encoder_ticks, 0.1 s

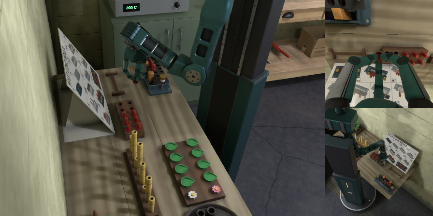R joints 65 0 117 -40 -105 -113, 152 -297 959, 1 0 -100, 84 55 1, 8, tips 0 -12 152, 11 7 152, -11 6 152. Torso joints 811. Base. Camera 910 544 1741, -57 -51 -64, -70 71 6
2791,2048,3376,1590,854,759,8,0,-12,152,11,7,152,-11,6,152,811,0,0,2048

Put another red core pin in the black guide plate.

2894,2066,3373,1587,853,733,0,0,-3,148,1,0,146,-1,1,146,811,0,0,2048
